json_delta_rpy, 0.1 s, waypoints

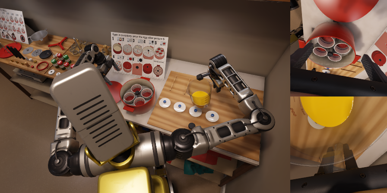R 369 -500 195, 3 -21 -98, 99 14 0, 22. L 585 63 199, -16 -34 -93, 91 -42 0, 110. Base. Camera -163 -129 964, 59 2 -81, -12 -99 -12

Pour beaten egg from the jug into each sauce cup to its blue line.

{"right": {"position": {"x": 65.0, "y": 44.8, "z": 13.7}, "rotation": {"roll": -2.4, "pitch": -0.6, "yaw": 10.1}, "grip": 0.00}, "left": {"position": {"x": -0.2, "y": 0.3, "z": -0.4}, "rotation": {"roll": -0.2, "pitch": -0.1, "yaw": 0.1}}}
